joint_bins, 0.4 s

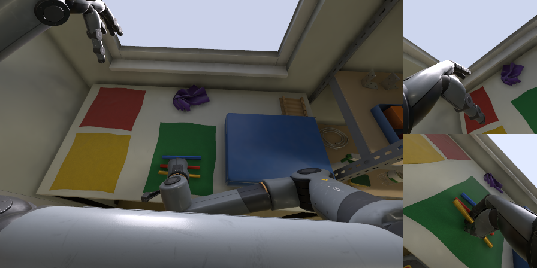R joints 31 18 -97 108 -10 -89 98, 305 107 818, 0 0 -100, 99 15 0, 0, tips 17 39 123, 24 55 125, 6 53 124, -13 56 121. L joints 33 80 -14 129 67 -84 50, 541 273 1197, 0 0 -100, -100 0 0, 96, tips 17 13 122, 29 -106 123, 6 -107 125, -18 -107 121. Torso joints 734. Base. Head 3 60. Camera 117 4 1472, 50 3 -87, 5 -100 0

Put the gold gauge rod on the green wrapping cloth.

128 128 128 128 128 128 128 58 128 120 128 129 135 128 128 136 128 127 134 128 128 128 128 128 128 128 128 255 128 128 128 128 128 128 128 128 128 128 128 128 128 128 128 128 128 128
